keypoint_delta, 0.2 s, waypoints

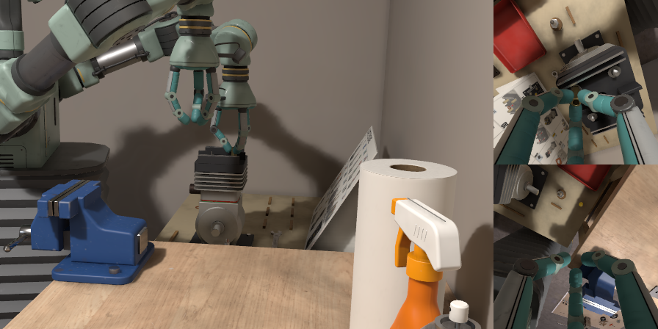R -95 145 1118, 0 100 0, -10 0 -100, 16, tips 0 -16 147, 14 9 147, -14 8 146. L -22 241 1333, 1 100 0, -100 1 7, 7, tips 0 11 145, 9 -6 145, -10 -6 145. Base. Camera 494, 1 21 98, 100 -3 0

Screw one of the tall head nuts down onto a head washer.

R500500500499500496500500505t500500500i500500500m500500500 L500498500506500501493500501t500487493i482510488m517511489 B500500500
